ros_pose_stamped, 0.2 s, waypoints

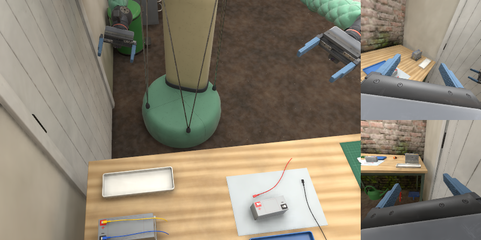R 398 -156 942, 97 25 -7, 26 -92 29, 110. L 499 498 1179, 77 -63 -10, -64 -77 0, 100. Base. Camera 1114 287 1749, -52 -14 -84, -26 97 0
right_pose: {position: {x: 0.3979, y: -0.1564, z: 0.9417}, orientation: {x: 0.704, y: 0.197, z: 0.682, w: 0.014}}
right_gripper: {position: 0.1100}
left_pose: {position: {x: 0.4986, y: 0.4976, z: 1.1789}, orientation: {x: 0.698, y: -0.250, z: 0.631, w: 0.228}}
left_gripper: {position: 0.1000}
base: {forward: 0.0000, left: 0.0000, turn_left: 0.000}

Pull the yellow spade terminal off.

right_pose: {position: {x: 0.3990, y: -0.1564, z: 0.9414}, orientation: {x: 0.705, y: 0.197, z: 0.681, w: 0.014}}
left_pose: {position: {x: 0.5421, y: 0.4685, z: 1.1678}, orientation: {x: 0.705, y: -0.274, z: 0.612, w: 0.232}}
left_gripper: {position: 0.0936}
base: {forward: 0.0001, left: 0.0000, turn_left: 0.000}
